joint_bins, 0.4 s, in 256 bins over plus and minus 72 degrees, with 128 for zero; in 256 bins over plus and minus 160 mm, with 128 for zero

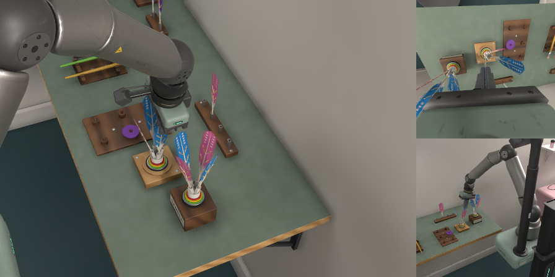R joints -14 27 10 110 11 39 14, 483 230 1011, 0 21 -98, -2 98 21, 1. Torso joints 591. Camera 222 -488 1873, 30 58 -76, 92 -40 5

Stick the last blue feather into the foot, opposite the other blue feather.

128 129 128 127 128 129 128 80 128
